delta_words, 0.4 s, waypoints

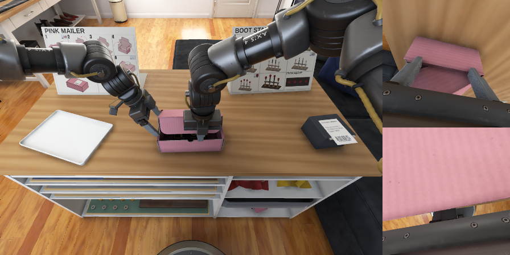R 32 497 374, 0 100 6, 100 0 3, 0. L -128 498 443, 41 91 2, -3 0 100, 90. Base. Head 0 50. Camera 583, 0 76 64, 100 0 0

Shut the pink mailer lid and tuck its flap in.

R down 9 away 2 tipaway 0 L left 7 up 56 near 6 tipleft 2 close 48 B500500500
